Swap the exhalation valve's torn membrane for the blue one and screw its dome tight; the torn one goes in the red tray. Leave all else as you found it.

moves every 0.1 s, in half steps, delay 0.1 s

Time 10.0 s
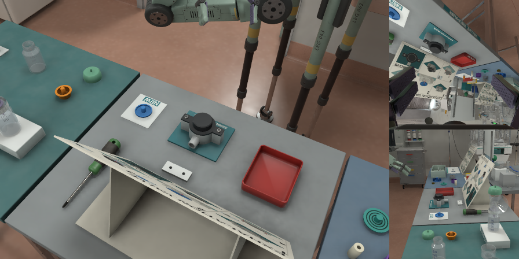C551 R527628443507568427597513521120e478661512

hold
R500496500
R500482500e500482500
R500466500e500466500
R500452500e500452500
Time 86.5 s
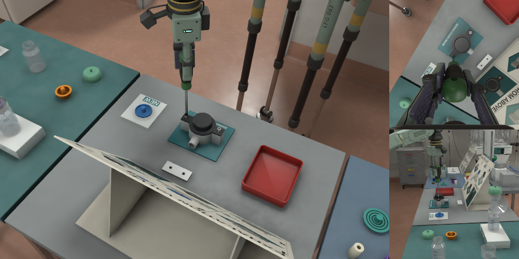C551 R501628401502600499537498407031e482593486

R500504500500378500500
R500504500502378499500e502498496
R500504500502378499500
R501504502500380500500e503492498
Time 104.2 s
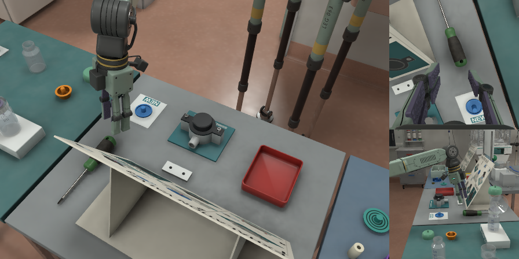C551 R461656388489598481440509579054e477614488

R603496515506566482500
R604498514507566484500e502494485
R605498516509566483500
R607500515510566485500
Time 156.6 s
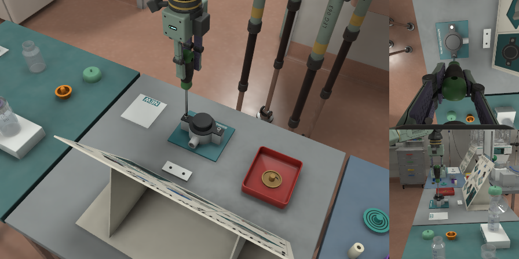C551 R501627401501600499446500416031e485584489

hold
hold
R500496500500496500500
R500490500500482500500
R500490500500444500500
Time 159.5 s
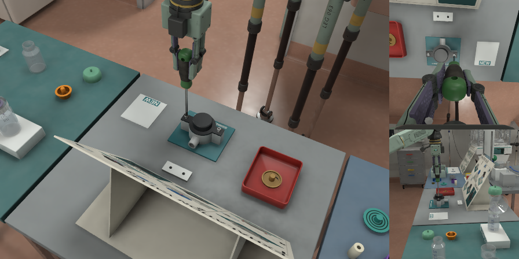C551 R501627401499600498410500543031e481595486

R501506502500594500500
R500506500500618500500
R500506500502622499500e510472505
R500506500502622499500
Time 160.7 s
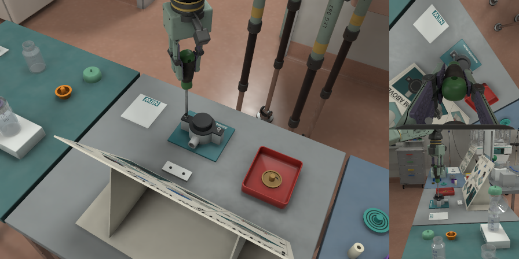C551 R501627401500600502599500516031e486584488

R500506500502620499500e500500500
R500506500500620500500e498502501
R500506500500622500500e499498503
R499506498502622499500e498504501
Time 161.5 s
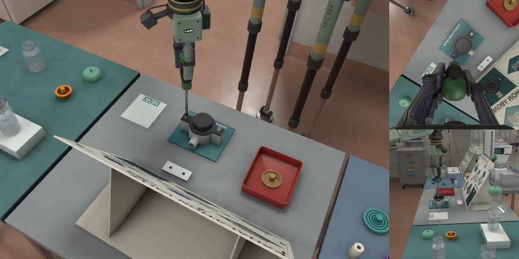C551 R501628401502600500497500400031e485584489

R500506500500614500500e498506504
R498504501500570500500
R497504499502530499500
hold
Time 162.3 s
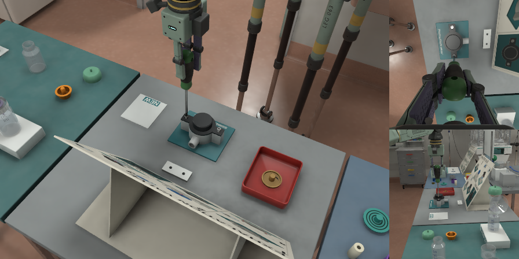C551 R501627401502600499450500413031e485584489

R502496499500404500500
R502500499500388500500e485542479
R500500500500382500500
R500500500500382500500e495516489
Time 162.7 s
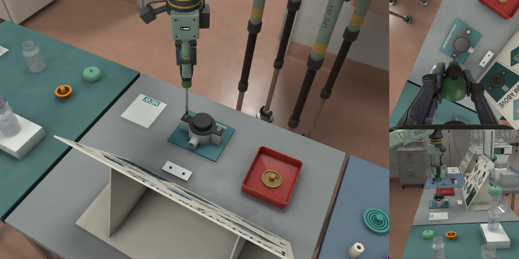C551 R501626401502600501525500403031e482592485

R500500500498382501500e500502496
R502500499498382501500e503492501
R502500499500380500500e502496496
R500498500500382500500e501500497
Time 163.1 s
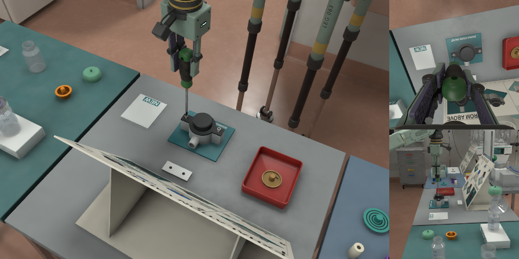C551 R501626401501600502590500457031e483591484

R500498500500382500500e500500500
R501500502500384500500e501498502
R501500502500384500500e500496504
R498500501500384500500e498506501
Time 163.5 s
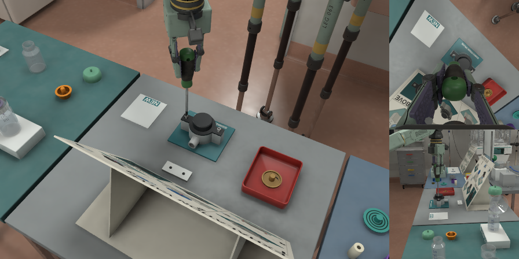C551 R501626401499600502591500542031e483591484

R498498501500382500500e500498504
R500500500500380500500
R500500500500382500500e499498505
R500502500500382500500e499500505
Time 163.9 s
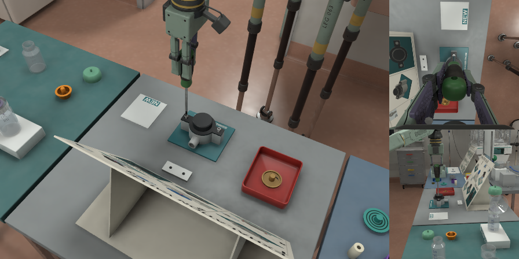C551 R501626401498600500525500597031e482592485

R500498500500384500500e500498507
R500498500500382500500e499504505
R498500501500382500500e500498507
R498500501500382500500e499502505
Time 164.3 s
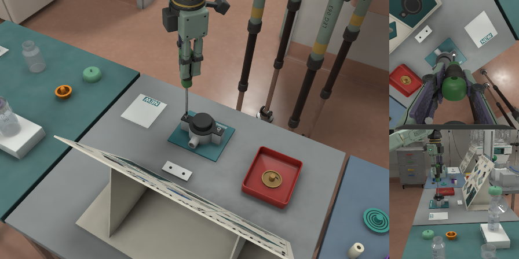C551 R501626401498600499442500582031e482592486

R500500500500390500500
R499508498500432500500
R499514498500484500500
R501510502500544500500
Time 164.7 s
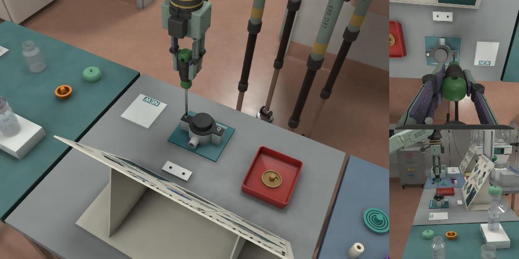C551 R501627401499600498410500544031e481595486

R501506502500594500500
R500506500502616499500
R500506500502620499500
R502506499502620499500e512470504
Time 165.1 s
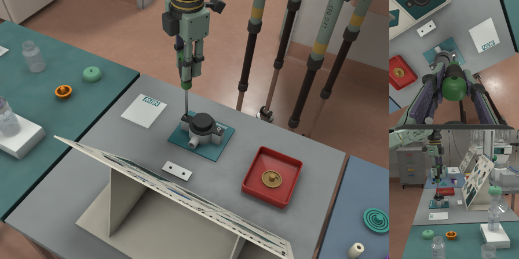C551 R501628401498600499465500594031e483589488

R502506499500622500500
R502506499500622500500e510478501
R500506500500620500500e503492498
R500506500502622499500e501498497
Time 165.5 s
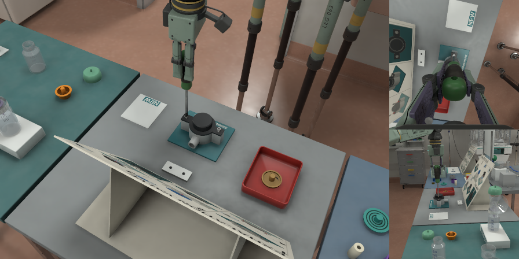C551 R501628401498600501550500586031e485584488

R500506500500620500500e501500497
R500506500500618500500e501500497
R499506498502622499500e501500497
R499506498502620499500e496508498
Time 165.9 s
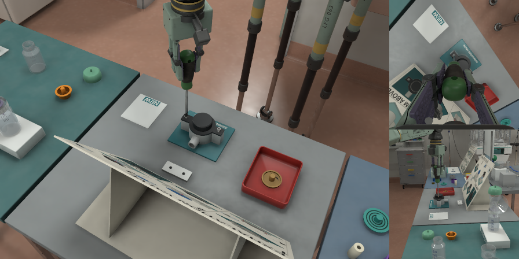C551 R501628401500600502599500516031e486584487

R500506500500620500500e498502501
R500506500500622500500e498504501
R500506500502620499500e499500503
R499506498502622499500e496508500
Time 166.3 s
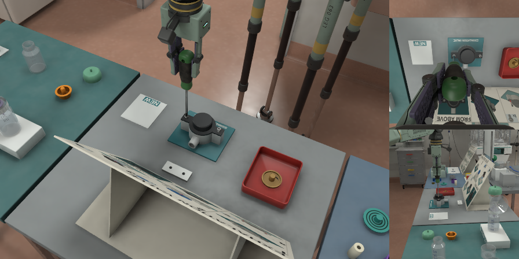C551 R501628401501600501575500434031e485584488

R500506500502620499500e500498504
R500506500500622500500e498504504
R500506500500620500500e499502505
R499506498502622499500e497506502
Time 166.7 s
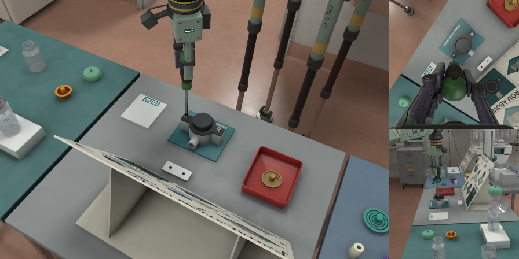C551 R501628401502600500508500400031e485584489

R497506499502614499500e497508502
R500504500500572500500
R500504500500528500500
hold
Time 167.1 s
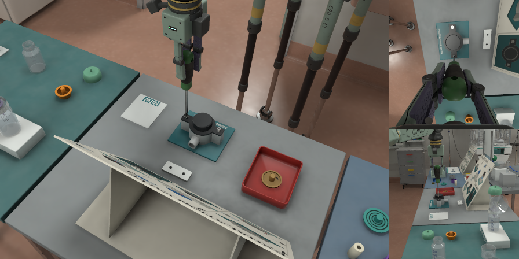C551 R501628401502600499446500416031e485585489

hold
R500496500500496500500
R500490500500482500500
R500490500500444500500
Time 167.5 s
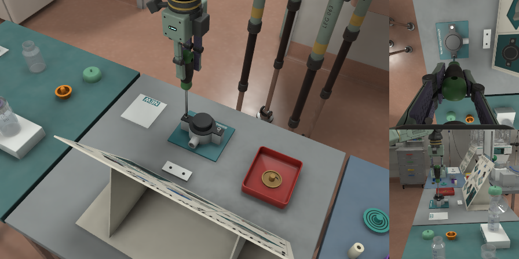C551 R501627401502600499451500413031e485584489

R502496499500406500500
R502500499500386500500e485542479
R500500500500382500500
R500500500500382500500e495516489
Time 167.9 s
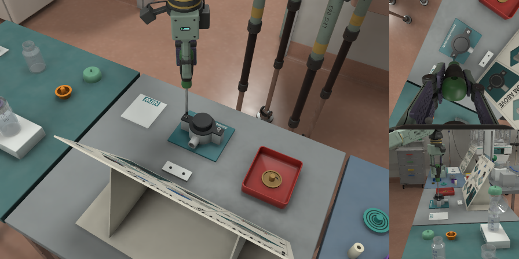C551 R501626401502600501525500403031e482592485

R500500500500382500500e500504496
R501500502498380501500e503492498
R500500500498382501500e502496499
R500498500500384500500e501500497
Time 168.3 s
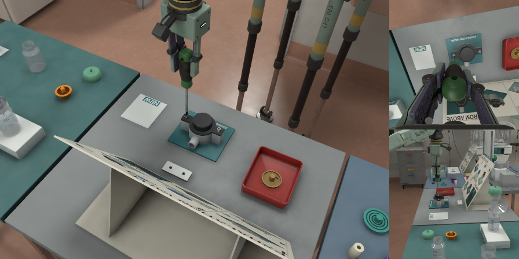C551 R501626401501600502585500448031e483592485

R501498502500382500500e501500497
R501500502500380500500e501496502
R500500500498382501500e500496504
R500500500500382500500e498504501
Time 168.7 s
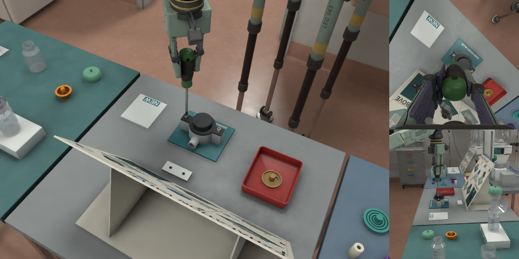C551 R501626401499600502590500543031e483591485

R500500500500384500500e500498504
R500500500500384500500
R501498502500384500500e499500505
R500500500500384500500e499502505
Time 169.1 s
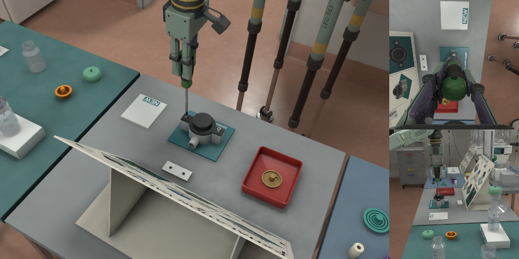C551 R501626401498600500526500597031e482592485

R498500501500382500500e500498507
R498500501500382500500e499500503
R498498501500384500500e497506502
R499500498500382500500e498504504
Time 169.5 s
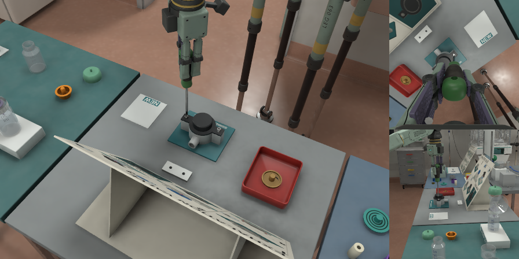C551 R501626402499600499443500582031e482593486

R499502498500388500500
R500508500498432501500
R500514500500480500500
R500510500500544500500
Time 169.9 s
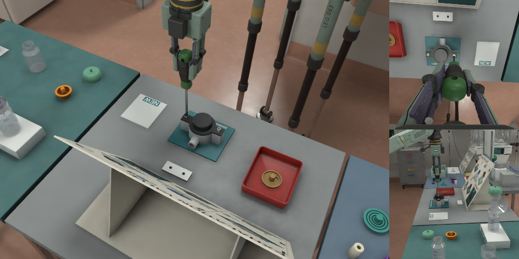C551 R501628401499600498410500543031e481595486

R500506500500594500500
R500506500502616499500e514458512
R500506500502620499500e511470507
R503506501500622500500
